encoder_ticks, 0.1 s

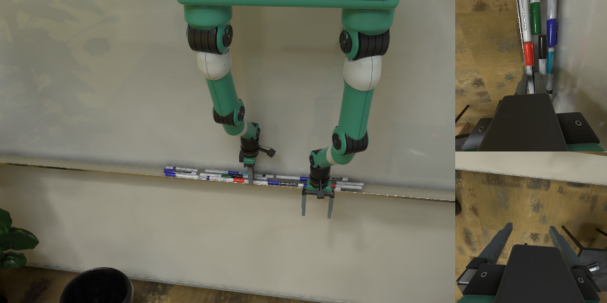R joints -28 -5 55 0 -51 28, 151 -120 717, 0 0 -100, 0 -100 0, 80. L joints -13 13 41 -2 -47 105, 286 138 741, 11 0 -99, 99 0 11, 15. Torso joints 443. Base. Camera -1226 -98 1910, 81 17 -56, 19 -98 -4
1732,1997,2676,2048,1471,2364,80,1895,2191,2509,2025,1515,3241,15,443,0,0,2048

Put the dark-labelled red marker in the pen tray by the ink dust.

1732,1996,2677,2048,1471,2364,80,1895,2189,2511,2026,1515,3240,0,443,0,0,2048
